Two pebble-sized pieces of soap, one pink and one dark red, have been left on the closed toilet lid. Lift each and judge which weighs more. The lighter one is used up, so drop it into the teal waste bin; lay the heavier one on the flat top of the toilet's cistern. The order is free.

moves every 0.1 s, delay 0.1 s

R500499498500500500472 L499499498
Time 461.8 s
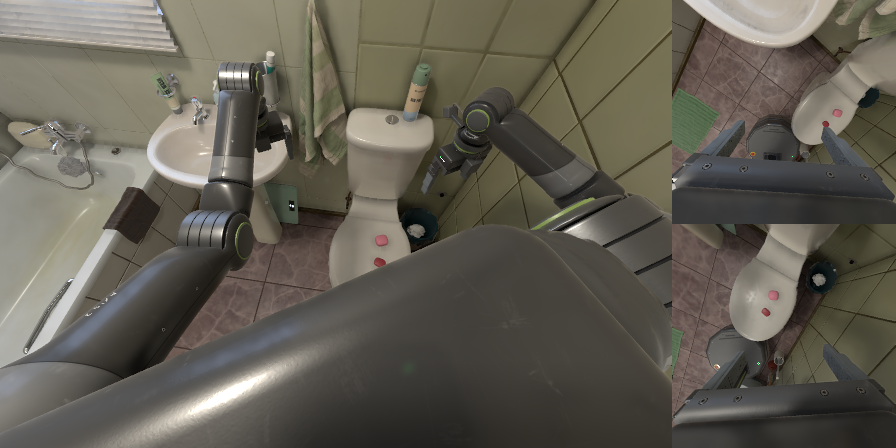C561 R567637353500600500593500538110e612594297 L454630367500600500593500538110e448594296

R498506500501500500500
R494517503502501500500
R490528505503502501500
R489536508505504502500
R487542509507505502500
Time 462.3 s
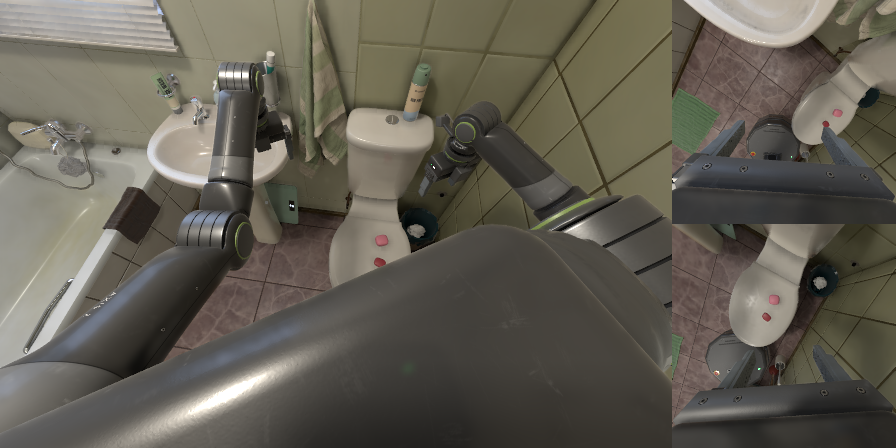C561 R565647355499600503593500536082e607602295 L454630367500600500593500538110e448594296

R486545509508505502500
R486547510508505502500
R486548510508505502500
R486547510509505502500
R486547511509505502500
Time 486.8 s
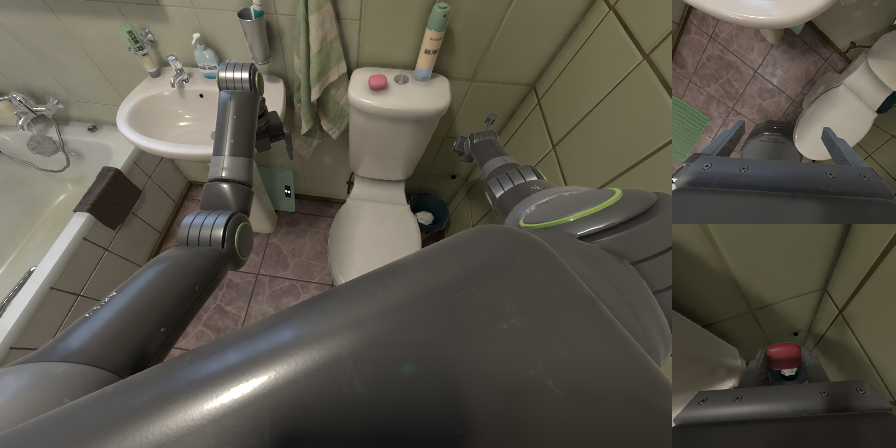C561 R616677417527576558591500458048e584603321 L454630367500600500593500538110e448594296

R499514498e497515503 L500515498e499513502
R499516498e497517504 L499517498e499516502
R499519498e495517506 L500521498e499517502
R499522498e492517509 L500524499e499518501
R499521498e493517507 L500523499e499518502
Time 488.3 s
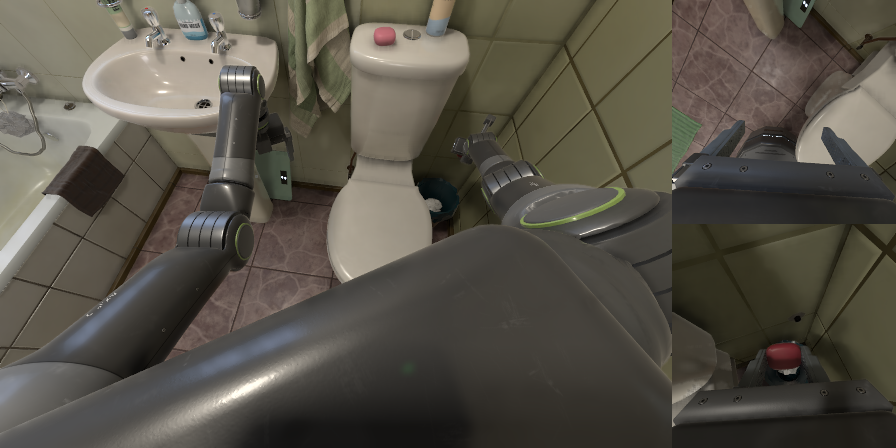C561 R616679418527576558591500458048e582604323 L454632367500600500593500538110e448595296

R499519498e497519503 L500520499e499518502
R499518497e498520502 L500519498e499518502
R499517498e498519502 L499519498e499518502
R499518498e497519504 L500520499e499518502
R499518498e498519503 L500520499e499518502
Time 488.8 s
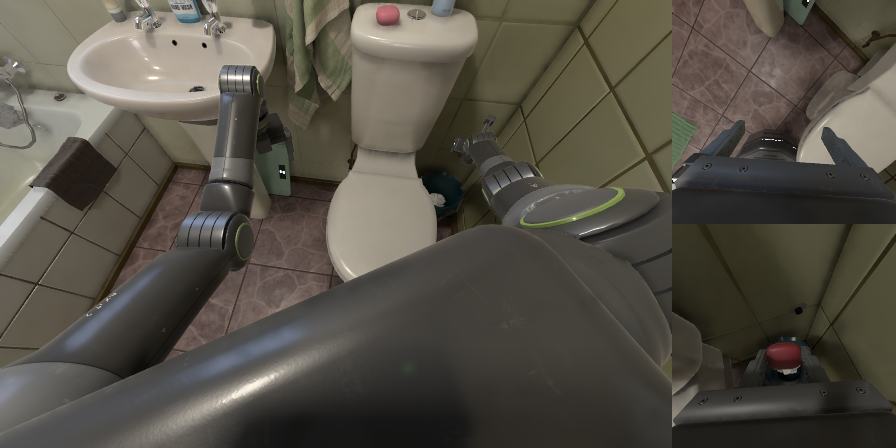C561 R616679418527576558591500458048e582603323 L454632367500600500593500538110e449594296

R499519498e497519503 L499520499e499518502
R499518498e498519503 L499519498e499518502
R499518498e497519503 L500520498e499518501
R499517498e498519502 L500519499e499518502
R499518498e498519502 L500519499e499518502
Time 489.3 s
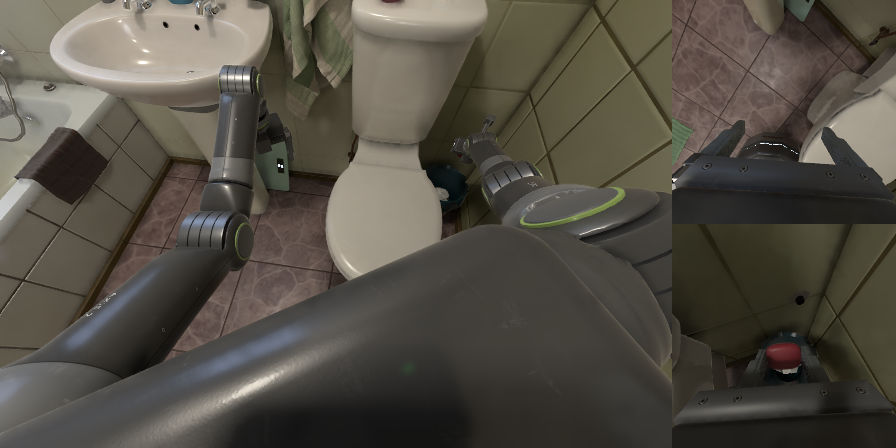C561 R616679418527576558591500458048e582604323 L454632367500600500593500538110e449595296

R499518498e497519503 L499519499e499518502
R499518498e497518503 L499520499e499518501
R499518498e497518503 L500520498e499518501
R499517498e498519503 L500519498e499518501
R499516498e499519502 L500517499e499517502
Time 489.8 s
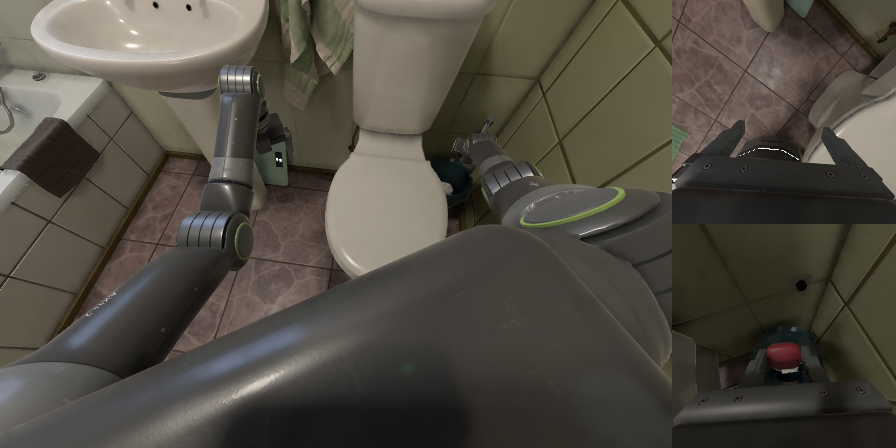C561 R616679418527576558591500458048e582603323 L454632367500600500593500538110e448594296

R499517498e498518503 L499518499e499517502
R500517498e497518503 L499519499e499518501
R499516499e498519502 L500518499e499518502
R499517499e498520502 L500518499e499518502
R499518498e498520502 L500519499e499519501
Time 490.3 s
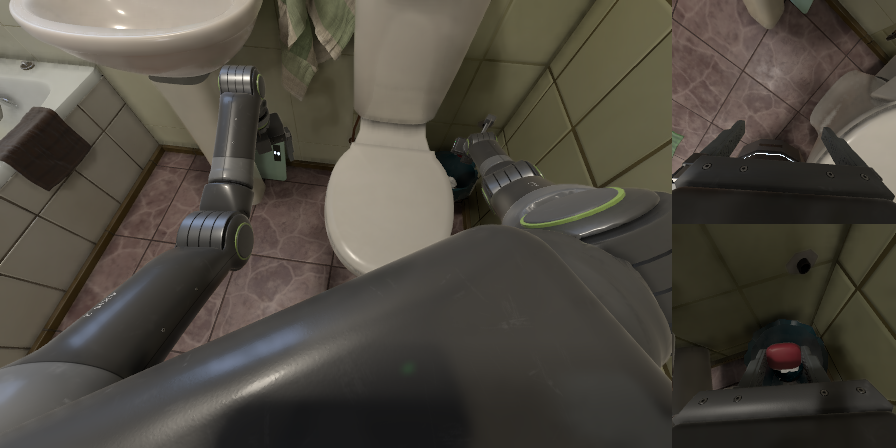C561 R616679418527576558591500458048e582603323 L454632367500600500593500538110e448594296

R499517498e499520501 L500519499e499518501
R500514498e501520499 L500516499e499518502
R500511498e503519498 L500512499e499516502
R499507498e501513499 L500508499e499511502
R499503499e498506502 L499505498e499505501
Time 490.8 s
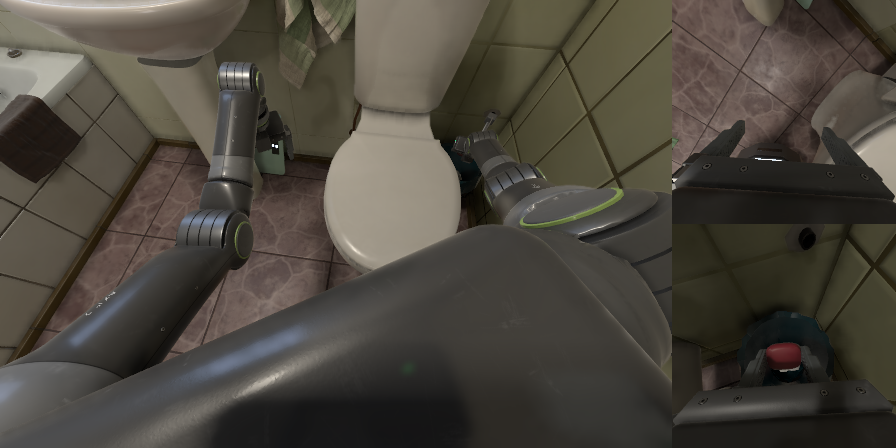C561 R616677418527577558591499458048e583603322 L454630367500600500593500538110e448593296

Re497501504 L499502498
hold
L500500499
hold
L500500499
R499499498500500500524
hold
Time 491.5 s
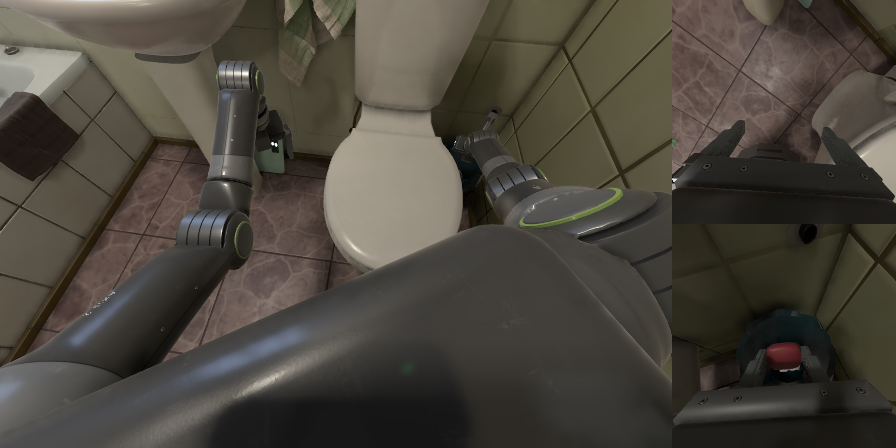C561 R616677418527576558591500458048e584603321 L454630367500600500593500538110e448593296

hold
hold
hold
hold
hold
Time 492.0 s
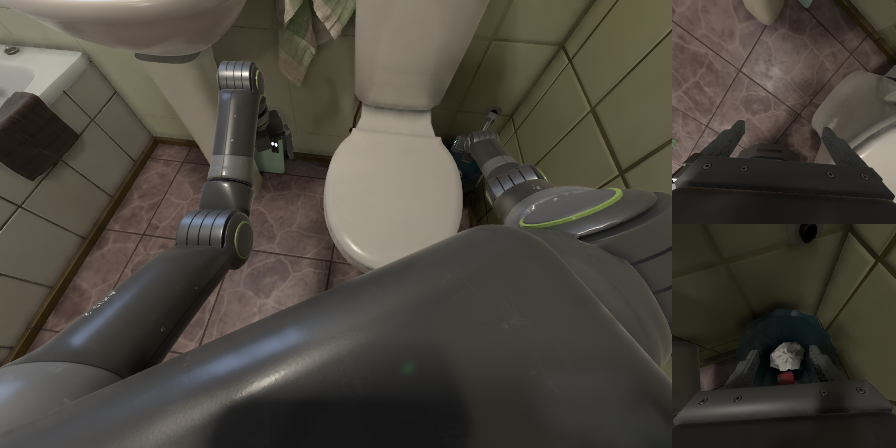C561 R615677418527577558591500458072e584603321 L454630367500600500593500538110e448593296

hold
hold
R500498499
R500498500
hold
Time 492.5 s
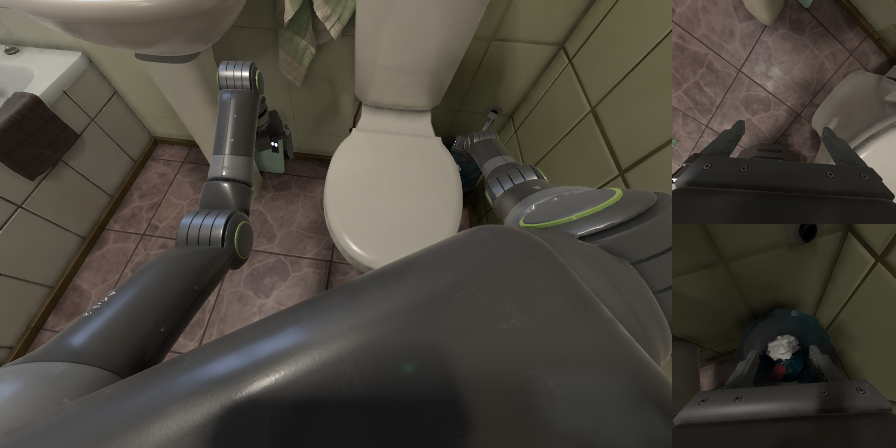C561 R616677418527577558591500458072e583603322 L454630367500600500593500538110e448593296

hold
hold
R500488499499500501500
R500477500497500502500
R501469501495500502500
